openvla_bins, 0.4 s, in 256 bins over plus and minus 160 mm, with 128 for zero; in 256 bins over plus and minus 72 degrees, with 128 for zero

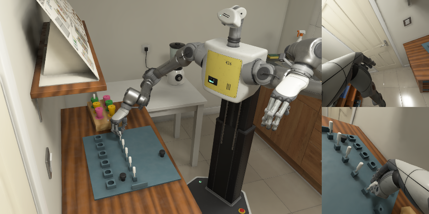R -238 151 1652, -2 87 49, -73 33 -61, 5, tips 17 40 134, 25 63 136, 6 60 134, -11 44 69. L 375 33 921, -2 87 50, 73 -33 60, 104, tips 9 10 133, 25 -112 135, 7 -113 135, -11 -113 131. Base. Camera 1901, 2 -87 -49

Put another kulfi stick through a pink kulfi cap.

128 120 123 128 128 128 0 127 125 129 128 128 128 128 129 129 128 128 125 128 128 128 128 128 128 255 128 128 128 128 128 128 128 128 128 128 128 128 128 128 128
